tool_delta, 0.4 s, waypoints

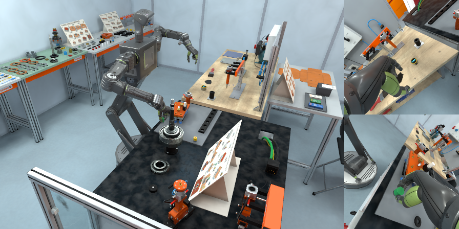R -36 913 1370, -1 100 0, 47 0 88, 18, tips 15 30 124, 24 64 125, 6 61 125, -10 40 58, -21 41 52. L 199 767 2070, 0 100 0, -84 0 54, 34, tips 15 -13 124, 15 -80 125, 6 -43 74, -10 -40 66, -21 -39 60. Base. Camera 1834, 2 54 84, 100 -3 0

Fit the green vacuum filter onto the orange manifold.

R497556437500500497485t501509498i499495499m500496498r499502498l500501498 L500500500500500500501t500500500i501501499m500500500r500500500l500500500 B500500500
